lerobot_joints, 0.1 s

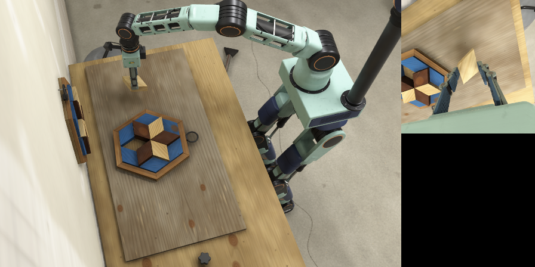R joints 9 58 -21 59 19 66 -19, 645 -214 119, 0 -1 -100, -16 -99 1, 54. Torso joints 394. Base. Camera 753 865 1509, -18 -48 -86, -96 27 5
{"j1.pos": 9.0, "j2.pos": 58.1, "j3.pos": -20.8, "j4.pos": 58.9, "j5.pos": 18.9, "j6.pos": 65.7, "j7.pos": -18.9, "grip.pos": 39, "t1.pos": 394.5, "forward.pos": 0.0, "left.pos": 0.0, "turn_left.pos": 0.0}

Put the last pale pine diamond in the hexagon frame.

{"j1.pos": 5.1, "j2.pos": 57.1, "j3.pos": -18.7, "j4.pos": 60.4, "j5.pos": 17.3, "j6.pos": 65.1, "j7.pos": -21.6, "grip.pos": 32, "t1.pos": 394.5, "forward.pos": -0.2, "left.pos": 0.3, "turn_left.pos": 0.0}
